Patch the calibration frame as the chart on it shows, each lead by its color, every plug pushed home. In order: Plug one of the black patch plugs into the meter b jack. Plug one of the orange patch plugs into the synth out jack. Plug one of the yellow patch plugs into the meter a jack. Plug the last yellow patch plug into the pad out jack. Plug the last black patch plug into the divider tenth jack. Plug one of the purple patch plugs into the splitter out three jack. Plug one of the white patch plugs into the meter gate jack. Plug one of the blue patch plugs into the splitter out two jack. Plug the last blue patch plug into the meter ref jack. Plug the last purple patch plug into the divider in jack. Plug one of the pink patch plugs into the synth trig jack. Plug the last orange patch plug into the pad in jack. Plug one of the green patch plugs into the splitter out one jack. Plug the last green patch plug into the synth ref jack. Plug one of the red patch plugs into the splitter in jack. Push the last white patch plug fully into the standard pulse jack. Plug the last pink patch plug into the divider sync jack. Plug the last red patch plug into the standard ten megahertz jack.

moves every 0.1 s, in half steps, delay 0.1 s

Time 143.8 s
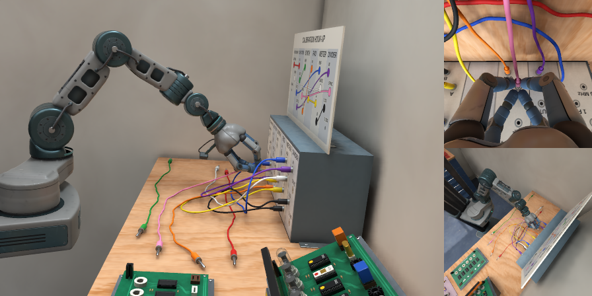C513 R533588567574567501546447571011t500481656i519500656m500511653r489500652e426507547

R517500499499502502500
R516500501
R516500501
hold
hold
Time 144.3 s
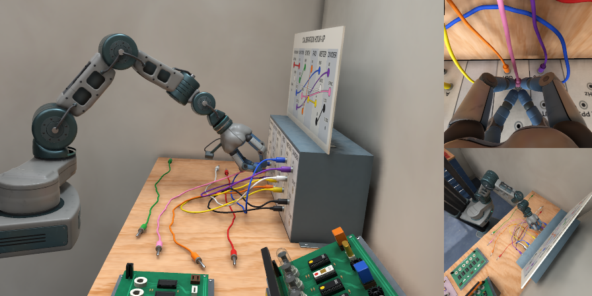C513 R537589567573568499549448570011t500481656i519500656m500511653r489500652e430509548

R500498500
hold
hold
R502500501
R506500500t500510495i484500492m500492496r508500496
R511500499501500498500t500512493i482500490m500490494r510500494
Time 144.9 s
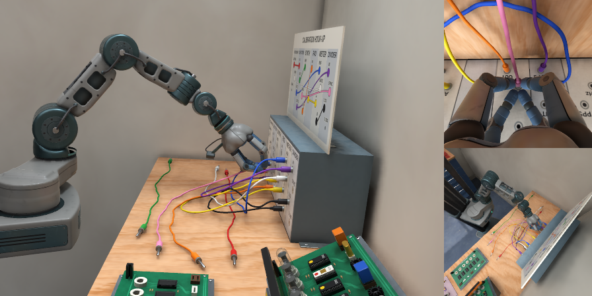C513 R538588567573568500549448570011t500481656i519500656m500511653r489500652e431509548

R515500500499500496500t500513494i481500490m500489494r510500494
R519498500500500492500t500514493i479500488m500488493r512500493
R523498499500500487500t500516491i474500485m500484490r516500490
R525500499501500484500t500520489i470500481m500480487r520500487
R525498499501500484500t500522487i467500477m500477483r523500483
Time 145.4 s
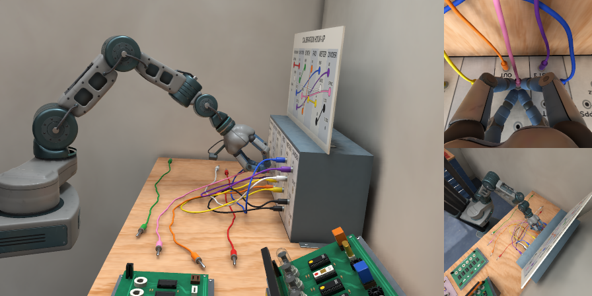C513 R541589567576565500547446570008t500483655i518500656m500509652r491500652e432510548

R529498501500500485500t500524485i464500474m500474480r526500480
R534498500502500488500t500527483i461500470m500471476r529500476
hold
hold
hold
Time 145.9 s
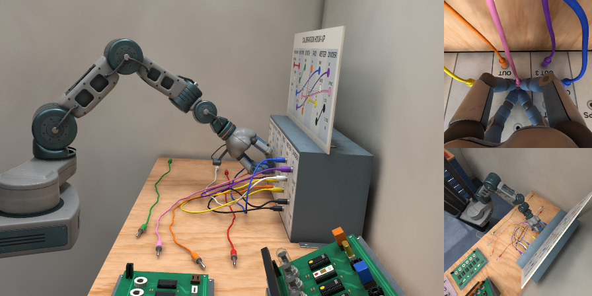C513 R543589567581559500542443570006t500484655i517500655m500509652r492500651e433512549

hold
R511496499t500525484i462500472m500472477r527500478
R506496500t500515491i474500484m500484488r516500489
R504496499t500500499i495500497m500504501r495500501
R500496500t500491503i508500503m500517506r483500506
R486490498t500490503i509500503r483500506
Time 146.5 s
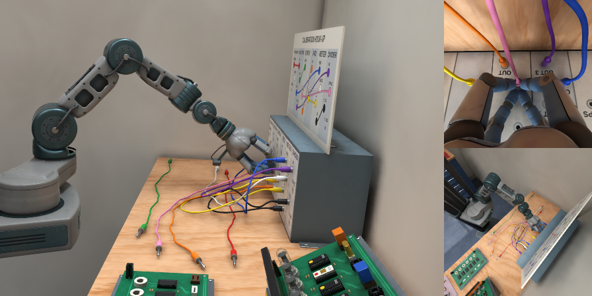C513 R543589567581558500542442570009t500482655i518500655m500510652r490500652e433512549

R468486496t500491502i509500502m500514504
R449480491t500496501i505500501m500511503r490500503
R433474486t500500499i501500500m500504501r497500501
R418468473499504502500t500502500m500500501
R410466460499506504500i499500500m500499500
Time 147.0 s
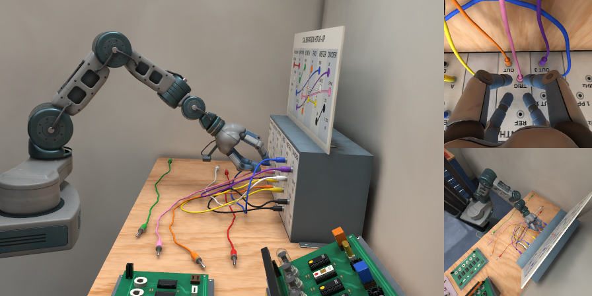C513 R534584565582557500541442570036t500472658i528500658m500528657r473500658e424507547

R407470442498512506500
R411474427500520506500
R419480415500528508500
R429486403500532508500
R440494396500536506500
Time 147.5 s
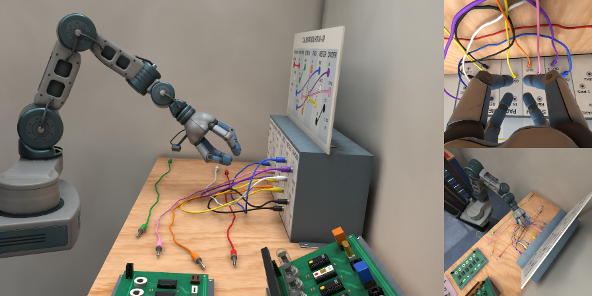C513 R510577549579561490552443564033t500474658i527500658m500526658r473500658e402498540

R450498389502540507500
R459504387502544507500
R466508385501544504500
R473512383499544504500e514506496
R477516382499546502500e526508496
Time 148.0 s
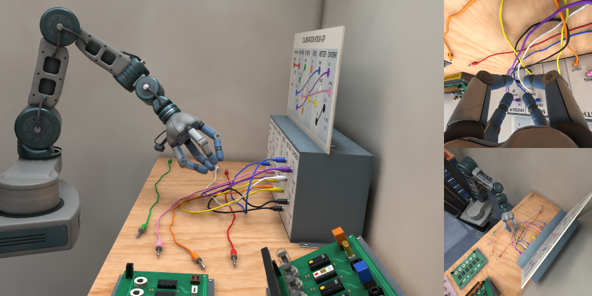C513 R497577520568565465573446541033t500474658i527500658m500526658r473500658e396495535

R482520382499546502500e539508495
R488524383499544502500
R492528383500542500500
R493532385498538499500
R497538388498534499500
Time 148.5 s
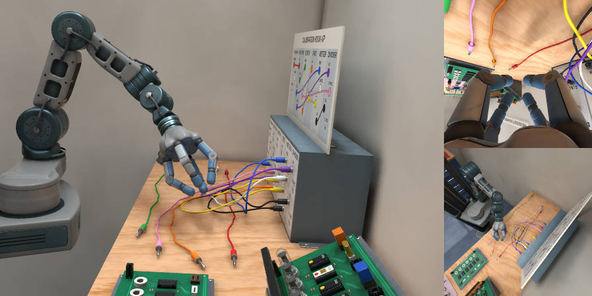C513 R493583489548566442584447509033t500474658i527500658m500526658r473500658e407498533

R501542396500530500500
R503544409500522500500
R502546425500514500500e556524469
R500544452e539526474
R500540473
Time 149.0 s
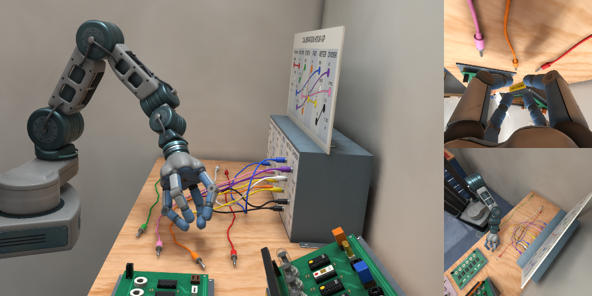C513 R492594463533566432584447489033t500474658i527500658m500526658r473500658e425503526

R501524490
hold
hold
hold
hold
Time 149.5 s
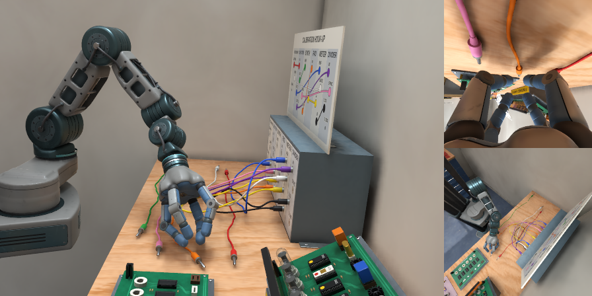C513 R492599459533566432584447489033t500474658i527500658m500526658r473500658e429505524

R506520494500498500500
R510538486500496500500
R511540485
R507528490
R504514495
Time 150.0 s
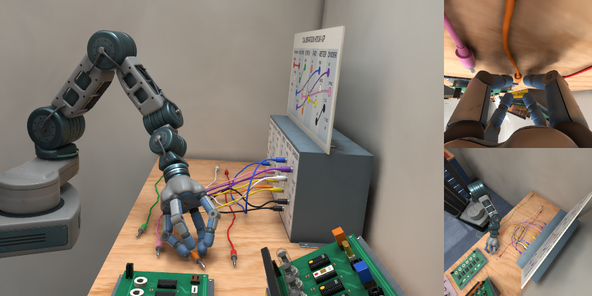C513 R494605457533566432584447490033t500474658i527500658m500526658r473500658e433508522

R501508498t500499500i501500500
hold
hold
Rt500497501i503500501
Rt500503501i497500501m500495500r506500500
hold
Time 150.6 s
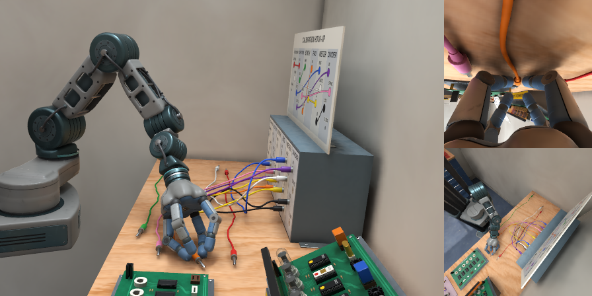C513 R495606456534565432584446490031t500476657i524500657m500526658r473500658e435509521

Rt500504501i497500501m500495500r506500500
Rt500499501i502500501m500495500r505500500
Rt500505497i492500496m500491496r509500495
Rt500512494i482500491m500483491r518500490
Rt500517491i475500486m500477486r523500486
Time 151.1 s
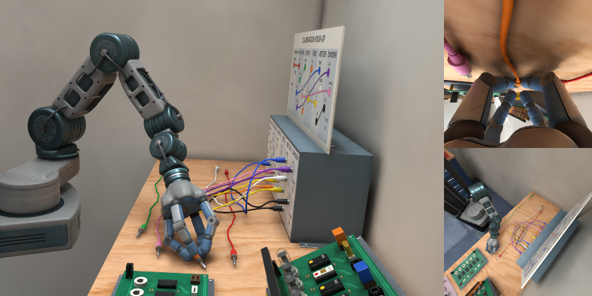C513 R495607456534566432584447490016t500480657i520500656m500516656r484500656e435509521

Rt500510495i484500492m500490494r510500494
Rt500505498i491500496m500501500r499500500
hold
Rm500499500r501500500
Rm500498499
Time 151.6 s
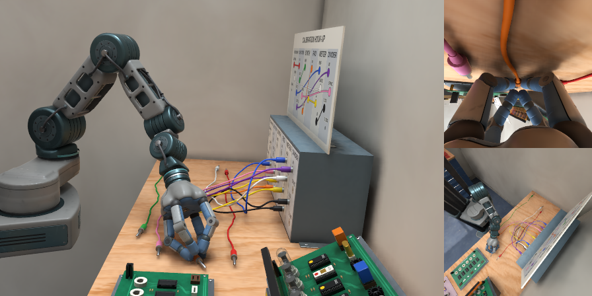C513 R494607456534566432584447490012t500481656i519500656m500512653r489500653e435509521

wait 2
R500496500t500506497i489500495m500497498r503500498
R500490500
R500482500
R500472500
R497456503
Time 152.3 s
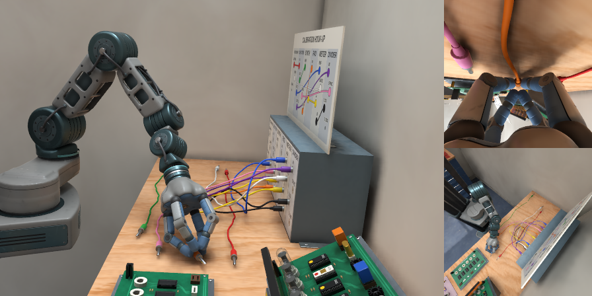C513 R494604456534566433584447490011t500481656i519500656m500512653r490500653e434508521

R495442511
R496428526500496500500
R499420544500492500500
R508418563502482501500t500507497i488500494m500496498r504500498
R516420578501474502500t500509495i485500492m500493496r507500496
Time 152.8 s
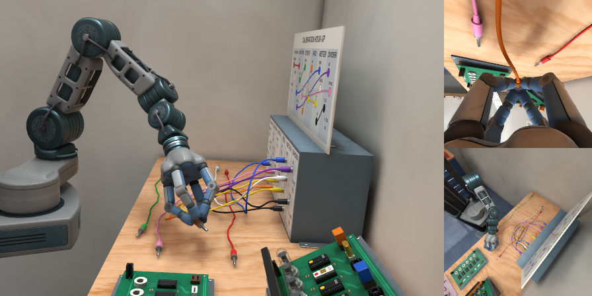C513 R494587463537566434584447494011t500481656i519500656m500512653r490500653e422501526

R523428589499466502500t500511494i482500490m500490494r509500494
R527438596500460500500t500513493i479500488m500488493r511500493
R530448599502456501500t500514492i477500486m500486491r513500491
R534452600502454501500t500515492i474500484m500484490r516500490
R538460602502452501500r515500490
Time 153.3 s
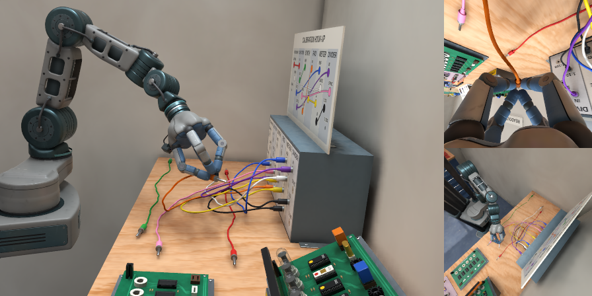C513 R501570488556567451582448522008t500483655i519500656m500510652r491500651e403495531

R540466602500452500500t500513493i478500487m500488492r512500492
R544472603500452500500t500514493i476500486m500486491r514500492
R547476604500452500500t500513493i478500487m500488492r512500493
R550482603502454501500t500510495i481500490m500491495r509500495
R552488602502456501500t500512494i479500488m500488493r511500493
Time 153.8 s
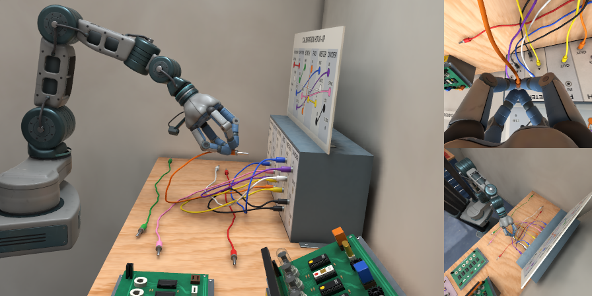C513 R512562517571567479565448555008t500483655i519500656m500510652r492500652e398494532

R557498599502460501500t500514493i476500486m500485491r514500491
R559506593500466500500t500515492i474500485m500484490r515500490e550516509
R560516577500478500500
R553524560502488499500
R547530537
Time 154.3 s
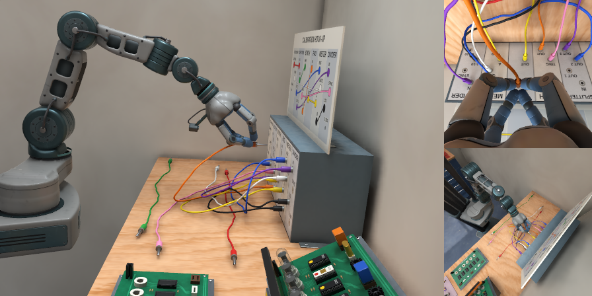C513 R527563541574568500547448571008t500483655i518500656m500510652r492500652e409497534

R536530517501498498500
R519518506
Rt500513493i478500487m500488492r512500492
Rt500507497i486500493m500496498r504500498
Rt500505498i490500495m500499500r501500500
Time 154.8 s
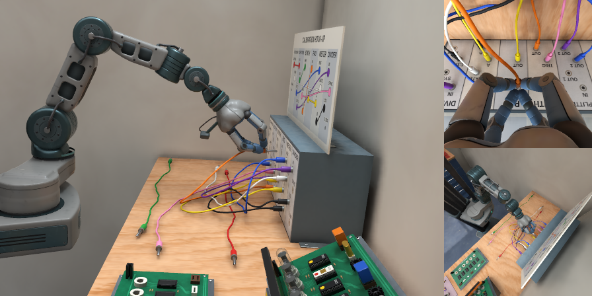C513 R533567545574567501546448572008t500483655i519500656m500510652r492500652e417500536

Rt500505498
hold
R504500499499500502500m500497498
R511502497501500504500
R518502497
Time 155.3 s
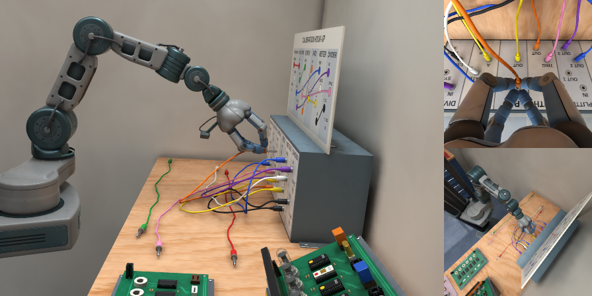C513 R534567545574567501546448572010t500482656i519500656m500512653r490500653e418500536

R520500498
R517500499
R517500499
R513500500
R506500500
